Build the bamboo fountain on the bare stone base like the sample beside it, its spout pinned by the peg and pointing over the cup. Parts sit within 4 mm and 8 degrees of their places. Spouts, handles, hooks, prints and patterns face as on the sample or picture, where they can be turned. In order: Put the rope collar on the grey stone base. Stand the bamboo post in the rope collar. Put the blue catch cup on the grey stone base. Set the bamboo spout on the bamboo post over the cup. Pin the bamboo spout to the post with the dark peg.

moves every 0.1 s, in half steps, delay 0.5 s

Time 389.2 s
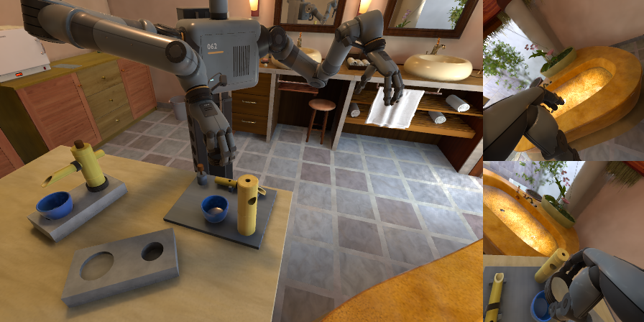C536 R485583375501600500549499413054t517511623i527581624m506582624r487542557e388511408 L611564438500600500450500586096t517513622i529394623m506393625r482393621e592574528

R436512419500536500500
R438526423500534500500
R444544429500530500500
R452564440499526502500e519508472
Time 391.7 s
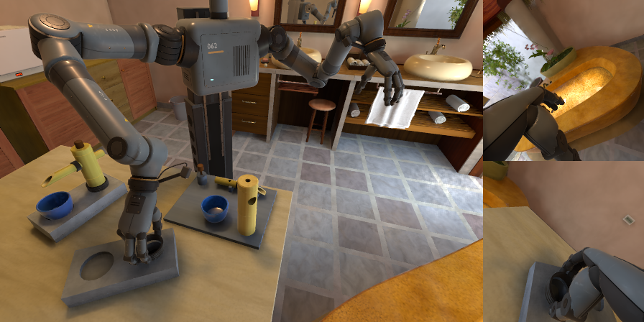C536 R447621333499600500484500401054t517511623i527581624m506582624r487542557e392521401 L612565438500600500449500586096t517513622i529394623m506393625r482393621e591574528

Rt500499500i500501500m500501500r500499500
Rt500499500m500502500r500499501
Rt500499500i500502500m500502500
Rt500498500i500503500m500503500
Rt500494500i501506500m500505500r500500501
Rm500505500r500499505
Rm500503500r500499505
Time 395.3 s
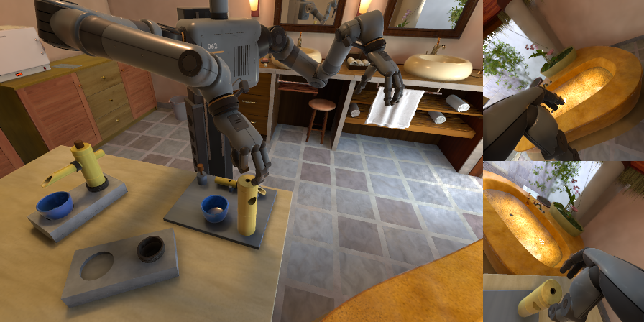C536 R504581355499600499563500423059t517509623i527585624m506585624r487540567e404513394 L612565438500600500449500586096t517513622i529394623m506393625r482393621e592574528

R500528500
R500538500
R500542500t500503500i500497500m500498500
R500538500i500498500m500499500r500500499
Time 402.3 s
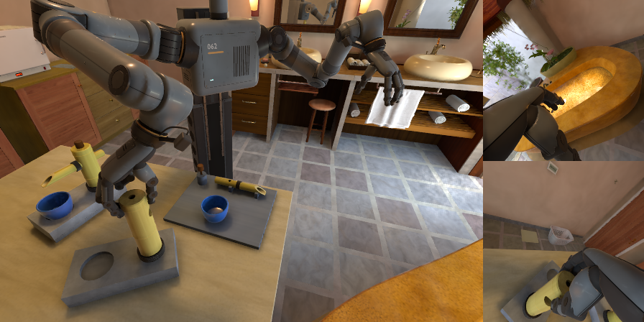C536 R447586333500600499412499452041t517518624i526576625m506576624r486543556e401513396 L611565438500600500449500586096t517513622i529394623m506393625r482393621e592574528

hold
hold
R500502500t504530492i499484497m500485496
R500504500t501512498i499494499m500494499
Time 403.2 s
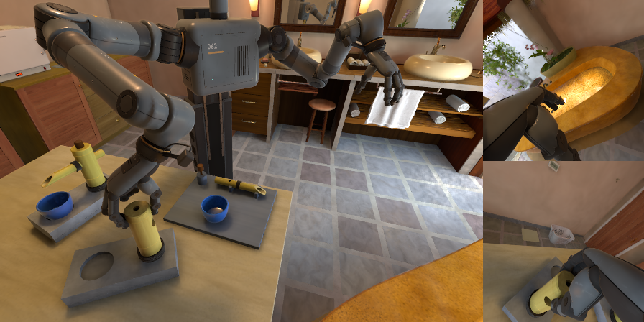C536 R447594333500600499412499452042t517518624i526576625m506576625r486543556e402515395 L612565438500600500449500586096t517513622i529394623m506393625r482393621e592574528

Rt500492500i501507500m500507500r500499505
Rt500495500i500504500m500505500r500497506
Rt500498500i500501500m500501500r500498507
Rt500501500i500499500r500499505
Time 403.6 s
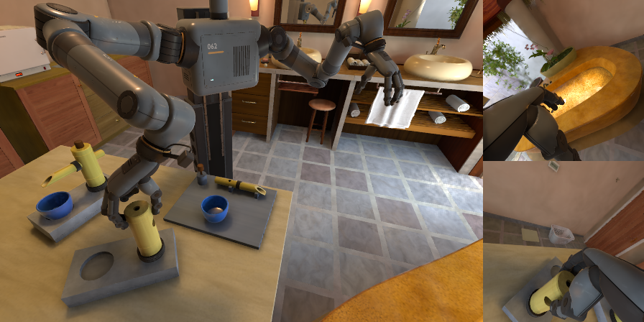C536 R447594333500600499412499452047t517515624i526579625m506578625r486543556e402516395 L611565438500600500449500586096t517513622i529394623m506393625r482393621e592574528

Rr500500504
Ri500499500
R500498500
R500484500
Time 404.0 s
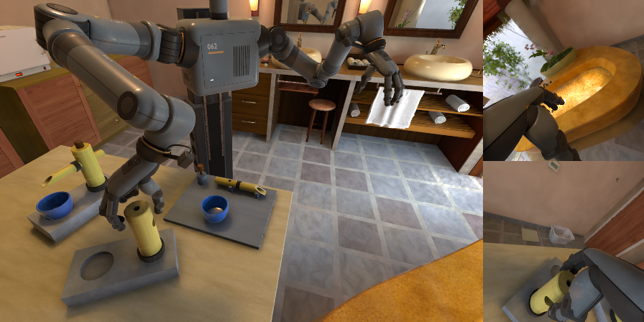C536 R447594333500600499412499452059t517509624i527585625m506584625r487541561e402516395 L611565438500600500449500586096t517513622i529394623m506393625r482393621e592574528

R502464501t500498500i500502500m500503500
R506438506500498500500t500492500i501508500m500508500
R513418514500496500500t500487500i501513500m500513500
R531426534500490500500t500485500i501512500m500515500
R554450554500482500500i501509500m500510500
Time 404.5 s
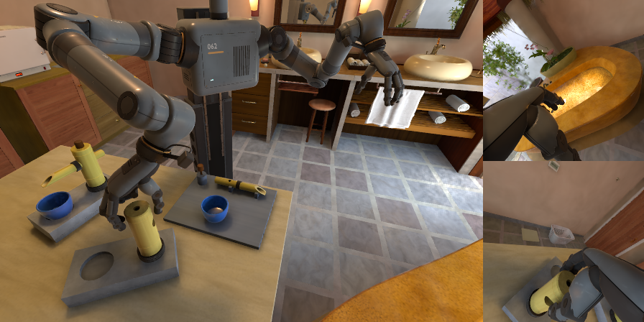C536 R447594333500600499412499452057t517510624i527583625m506583625r487540566e402516395 L611565438500600500449500586096t517513622i529394623m506393625r482393621e592574528

R568480567500478500500i501505500
R574508573502478501500e519492490
R572528572502478501500e531496483
R569542568502478501500
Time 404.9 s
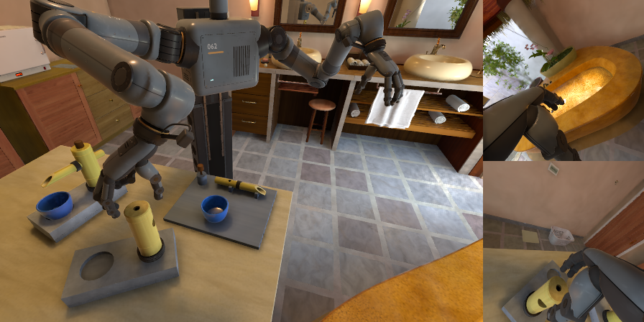C536 R449582334500600499413500451071t517503624i528591625m506591625r487540566e400512397 L611565438500600500449500586096t517513622i529394623m506393625r482393621e592574528

R563556562503480499500
R558568556503482499500
R546582545500484500500
R536592534500488500500
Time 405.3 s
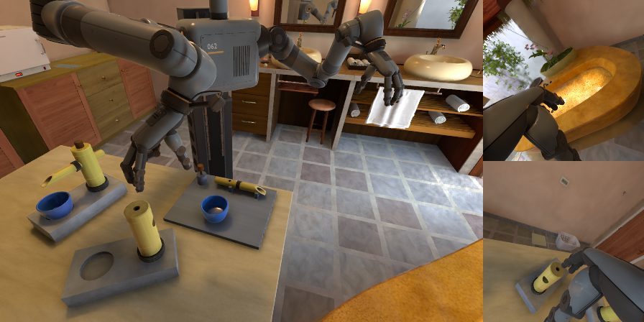C536 R460576345500600499420499440091t517493624i528600625m506601625r487540566e402510397 L611565438500600500449500586096t517513622i529394623m506393625r482393621e592574528

R524594523501492498500
R513590514
R507572508500498500500
R502550504
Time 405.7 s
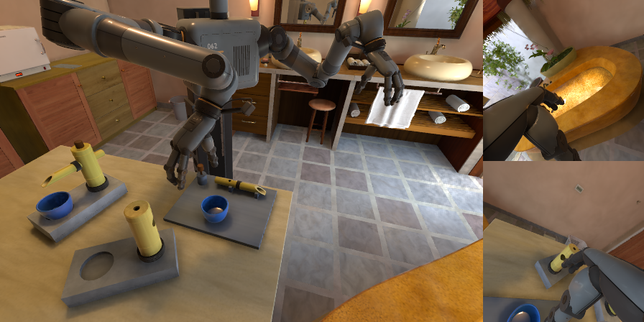C536 R474586360500600500430500429091t517493624i529601625m506601625r487540566e410512392 L612565438500600500449500586096t517513622i529394623m506393625r482393621e592574528

R500524500
hold
hold
hold
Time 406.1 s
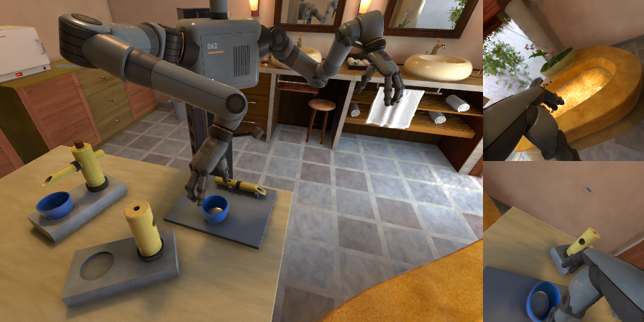C536 R481608367500600500436500423091t517493624i529601625m506601625r487540566e418521387 L612565438500600500449500586096t517513622i529394623m506393625r482393621e592574528

hold
R502512504
R504524505
R502534504
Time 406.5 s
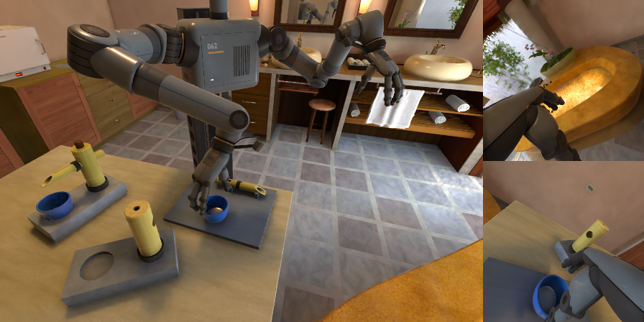C536 R482614367499600500436500423091t517493624i529601625m506601625r487540566e420524386 L612565438500600500449500586096t517513622i529394623m506393625r482393621e592574528

R502536501t500503500i500498500m500498500
R500530500t500505500i500496500m500496500
R499522502m500496500
R500510500t500502500i500501500m500499500
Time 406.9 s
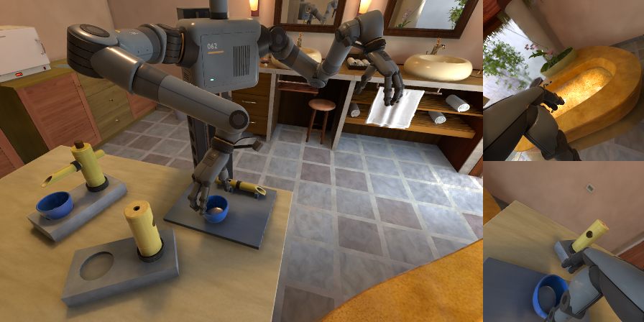C536 R482615367500600500436500423091t517493624i529601625m506601625r487540566e421525386 L611565438500600500449500586096t517513622i529394623m506393625r482393621e592574528

R500502500t500507501i500498500m500497500r500500499
Rt500501500i500500499m500499500r500500501
Rt500505501i500497500m500497500r500500499
Rt500497500i500498500m500496500r500500501
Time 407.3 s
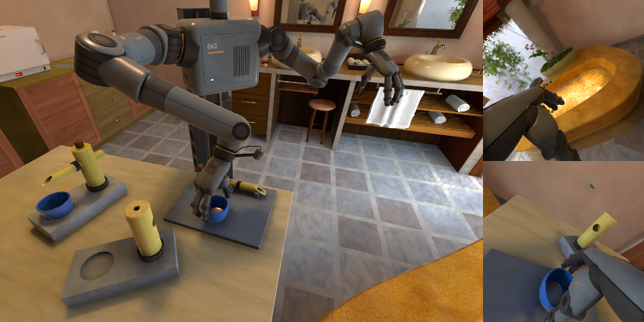C536 R482622368499600500436500423086t517496624i528598625m506599625r487540566e423529385 L612565438500600500449500586096t517513622i529394623m506393625r482393621e592574528

Rt500497499i499495500m500495500
Rt500496499m500495500
Ri500496500m500495500
Rt500498500i500495500m500495500
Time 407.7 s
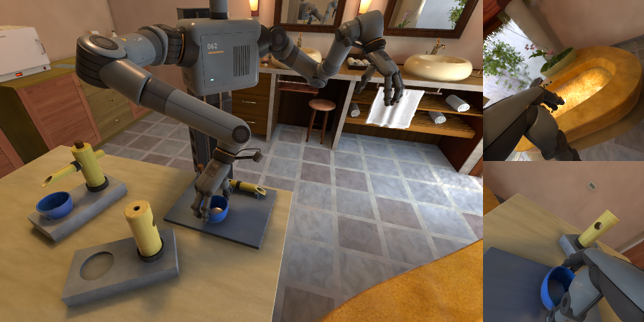C536 R482624368499600500436500423078t517501624i528596625m506596625r487540566e424529385 L612565438500600500449500586096t517513622i529394623m506393625r482393621e592574528

Rm500500499
Ri500495500m500501500
Rt500503501i500499500m500499500
Rt500509501i500498500m500496500r500500498
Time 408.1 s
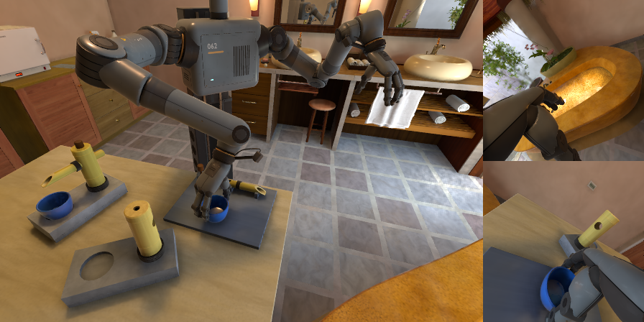C536 R482624368500600500436500423077t517498624i528592625m506591625r487540567e424529385 L611565438500600500449500586096t517513622i529394623m506393625r482393621e592574528

Rt501514501i500496500m500493499r500500497
Rt501515501i500493500m500493499
Ri499492500m500492499r500500497
Rr500500497
Rt500512501r500500497
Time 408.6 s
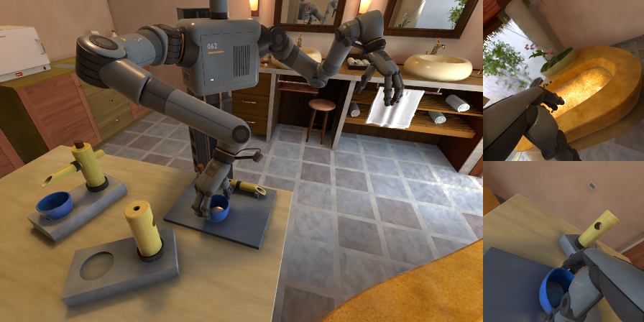C536 R482624368500600500436500423076t517496624i527588625m506589625r487540567e424529385 L611565438500600500449500586096t517513622i529394623m506393625r482393621e592574528

Rr500500497
hold
R500496500r500501497
R500482500
R496466500e494474503
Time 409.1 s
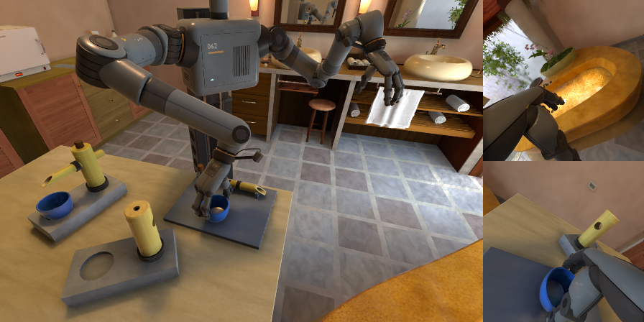C536 R482624368500600500436500423072t517499624i527588625m506588624r487540563e424529385 L612565438500600500449500586096t517513622i529394623m506393625r482393621e592574528

R470456499500494500500r500501498e461462512
R442454496500490500500
R416464493500486500500
R401478491500484500500
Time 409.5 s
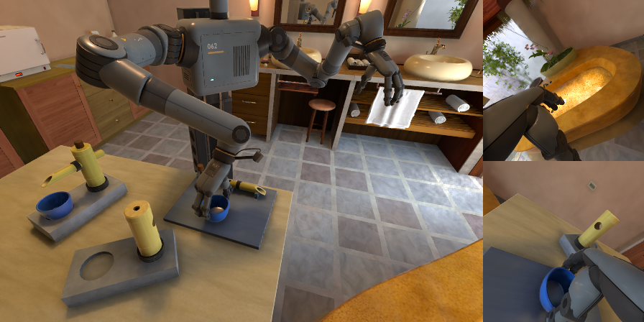C536 R482624368499600500436500423072t516499624i527588625m506588624r487541559e424529385 L612565438500600500449500586096t517513622i529394623m506393625r482393621e592574528

R398486489500484500500
R400490486501484503500
R401490475501482503500
R405490464500480500500
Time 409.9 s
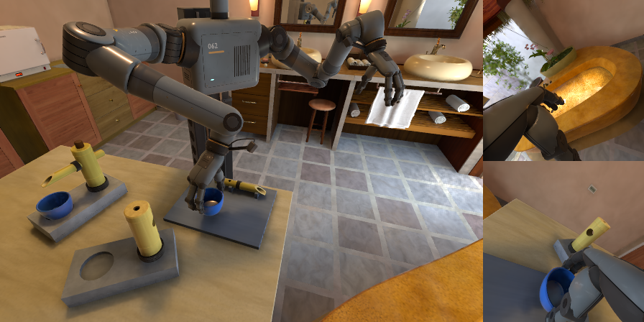C536 R476615367500600500439500421072t516499624i527588625m506588624r487542557e415522388 L612565438500600500449500586096t517513622i529394623m506393625r482393621e591574529

R412492452500480500500
R420490438500482500500
R431490423500482500500
R442490416499482502500
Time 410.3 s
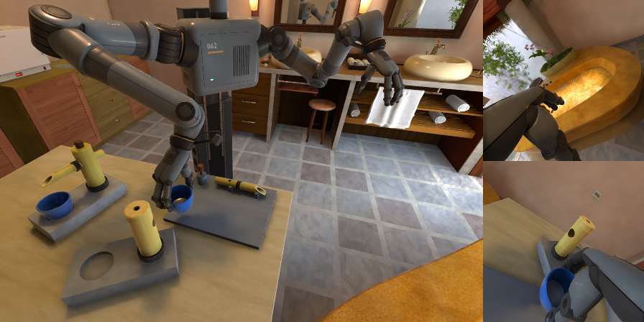C536 R455612365499600500449500414072t516499624i527588625m506588624r487542556e394516400 L611565438500600500450500586096t517513622i529394623m506393625r482393621e591574528

R450492411499482502500
R455496409500484500500
R460502412498484499500
R464508422498486499500
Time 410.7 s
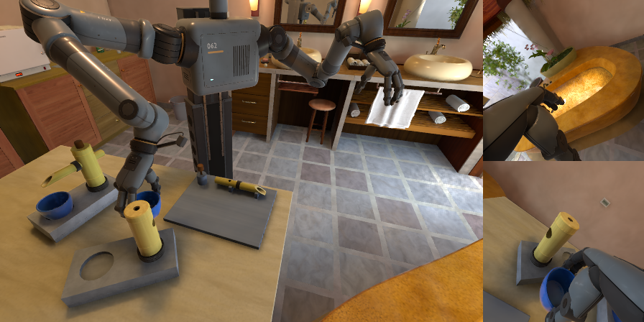C536 R436610355499600501463500407072t516499624i527588625m506588624r487542556e381512415 L611564438500600500449500586096t517513622i529394623m506393625r482393621e591574528

R475518447500490500500
R489522471500494500500
R497514489
hold
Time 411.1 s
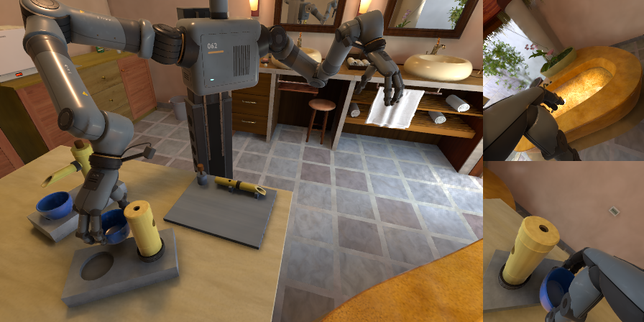C536 R424609336499600501475501403072t516499624i527588625m506588624r487542556e380513416 L612565438500600500449500586096t517513622i529394623m506393625r482393621e591574529

hold
R501500503498500499500
hold
R500504500
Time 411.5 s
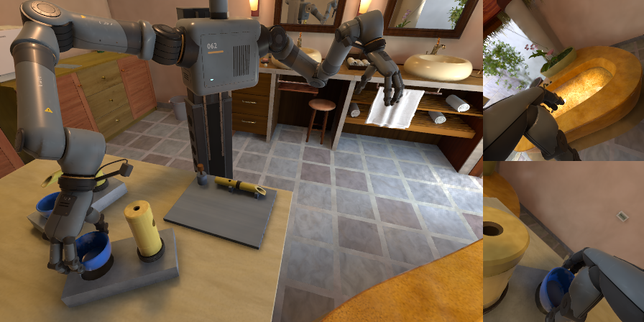C536 R419612324499600501483501402072t516499624i527588625m506588624r487542556e383515411 L611565438500600500449500586096t517513622i529394623m506393625r482393621e591574529

R498510499
R497516501498500499500
R497520501
R499520502
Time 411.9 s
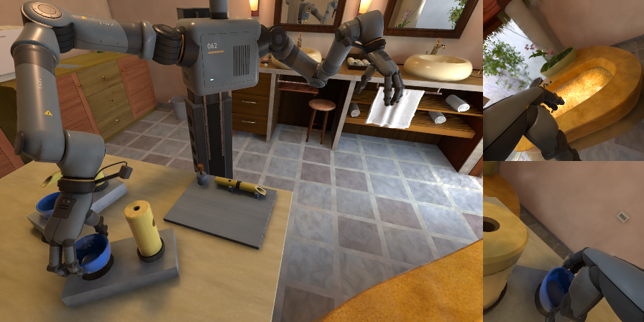C536 R419613323499600500483500401072t516499624i527588625m506588624r487542556e384516410 L611565438500600500449500586096t517513622i529394623m506393625r482393621e591574529

R500516500e510498490
R500510500e509496492
R501502498e505498496
Re500500500
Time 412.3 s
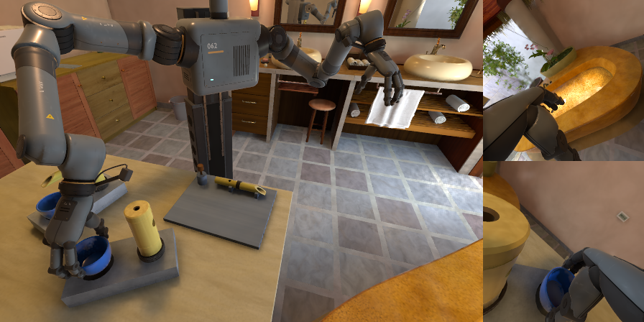C536 R418615323500600499483499401072t516499624i527588625m506588624r487542556e384516410 L611565438500600500449500586096t517513622i529394623m506393625r482393621e591574529

R499500502
hold
hold
R500502500t501509501i500494500m500494500
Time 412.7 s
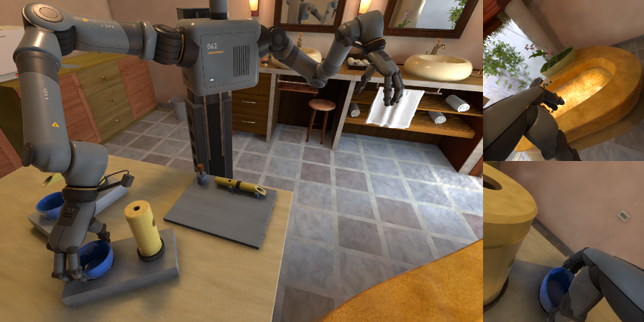C536 R418619323500600499483499401072t516499624i527588625m506588624r487542556e386517408 L611565438500600500449500586096t517513622i529394623m506393625r482393621e592574528

Rt500503500i500498500m500498500
Rt500499500i500501500m500501500
Rt500499500i500502500m500502500
R500502500t500499500i500502500m500502500
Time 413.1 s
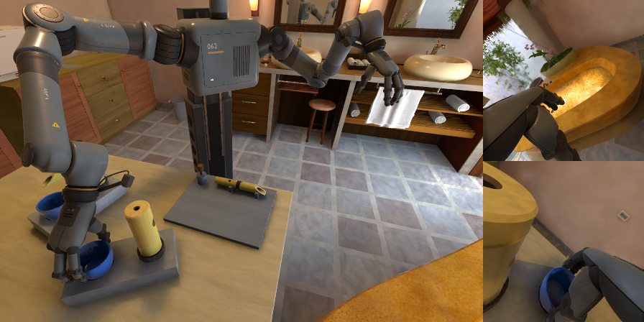C536 R418619323500600499483499401072t516499624i527588625m506588624r487542556e386517408 L612565438500600500449500586096t517513622i529394623m506393625r482393621e592574528

Rt500498500i500503500m500503500
Rt500495500i501507500m500507500r500499502
Ri501509500m500509500r500499505
Rt501498500r500498507
Rt501502500r500499506
Rr500500505
Rr500500503
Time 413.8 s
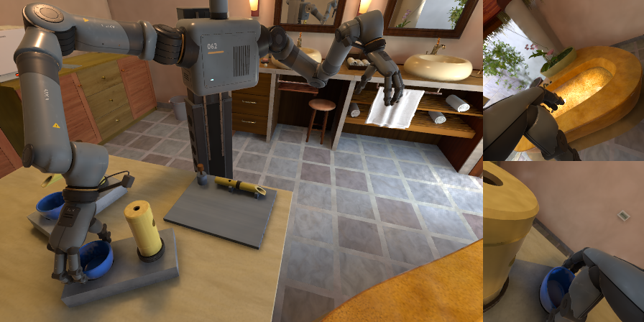C536 R418619323500600499483499401077t516496623i527590625m506590625r487542556e386517408 L611565438500600500449500586096t517513622i529394623m506393625r482393621e592574528

Rr500500502
R500498500
R499484502r500500501
R501464503
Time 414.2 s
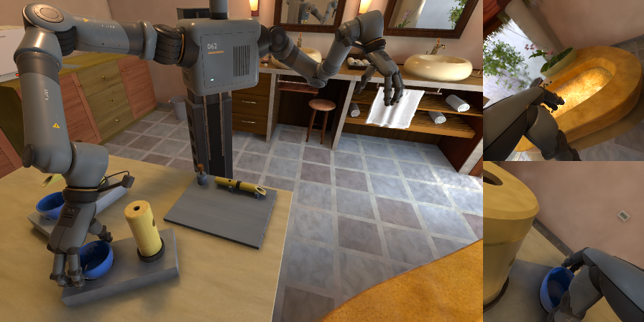C536 R418619323500600499483499401090t516492623i528599625m506599625r487540562e386517408 L611565438500600500449500586096t517513622i529394623m506393625r482393621e592574528

R504440514
R507426532502500501500
R515438562504502500500
R522464586505504499500t500503500i500497500m500498500
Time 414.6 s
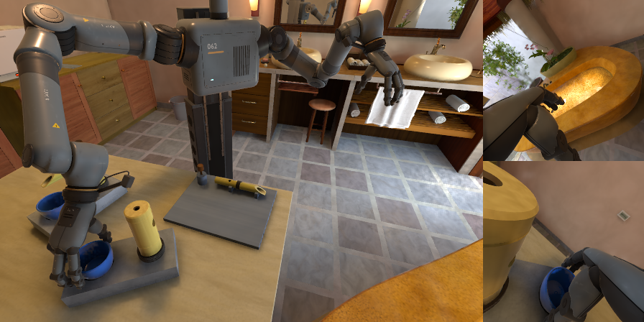C536 R418619323500600499483499401089t517494623i528599625m506599625r487540566e386517408 L611565438500600500449500586096t517513622i529394623m506393625r482393621e592574528

R529488598505504499500t500509500i499492500m500492500
R538502598507504500500t500513500i499488500m500488500
R554510591509504501500t500513500i499488500m500488500
R568510583508504498500t500513500i499488500m500488500
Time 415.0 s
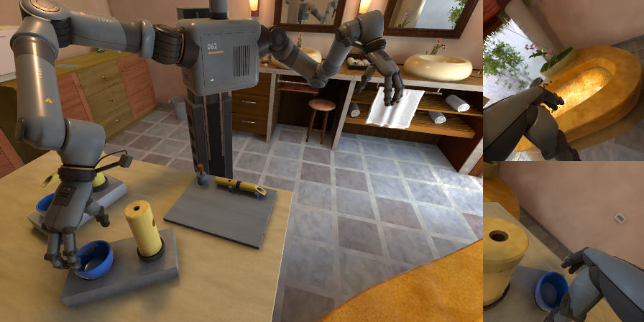C536 R419606328500600500483500401089t517494623i528599625m506599625r487540567e381513414 L611565438500600500449500586096t517513622i529394623m506393625r482393621e592574528

R580512574508504498500t500513500i499488500m500488500
R585510565507504500500t500511500i499489500m500488500
R589510558510504499500t500503500i500499500m500499500r500500499
R592510553508504498500t500498500i500499500m500499500r500499500
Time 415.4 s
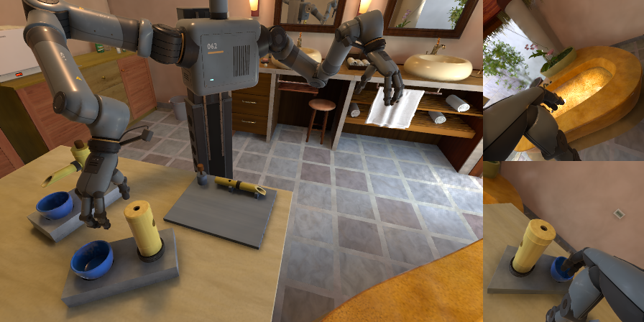C536 R426603348501600504480504402069t517504623i527589625m506590625r487540567e376511425 L611564438500600500449500586096t517513622i529394623m506393625r482393621e592574528

R595510548508504498500t500502500i500498500m500498500r500500501e556508426
R596510546508504498500i500496500r500501500
R597508544507504500500t500501500i500499500m500499500r500501500
R598508543507504500500t500502500i500499500m500499500
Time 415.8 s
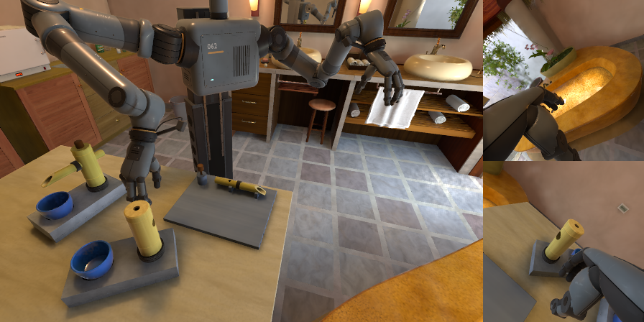C536 R444605364502600508477509403040t517519624i526575625m506576625r487540567e378511421 L611565438500600500449500586096t517513622i529394623m506393625r482393621e592574528

R599508541506504497500t500507499i500496499m500496499r500500498
R599510541506504497500t500501500i500499500m500499500r500499500
R598512543508504498500
R596516542508504498500r500500501e599522460
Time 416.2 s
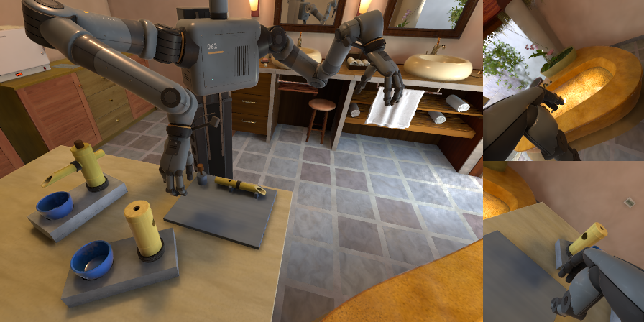C536 R464608374503599514474515405038t517520624i526574625m506574625r487541567e389513406 L611565438500600500449500586096t517513622i529394623m506393625r482393621e592574528

R591522539506504497500i500501500e596526470
R583526536505502496500e590528480
R558528527504502498500
R533526515
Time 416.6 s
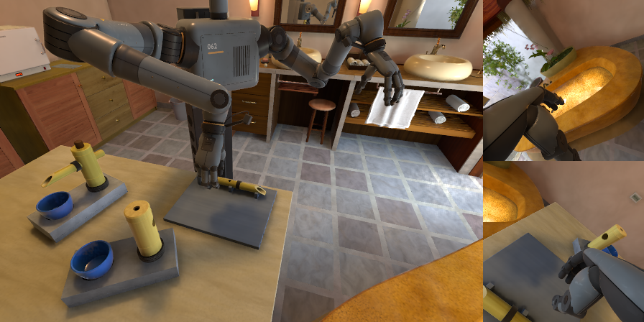C536 R486610383505598519471520406033t517523623i526572624m506572624r487540566e408517391 L611565438500600500449500586096t517513622i529394623m506393625r482393621e592574528

R513518505
hold
hold
hold
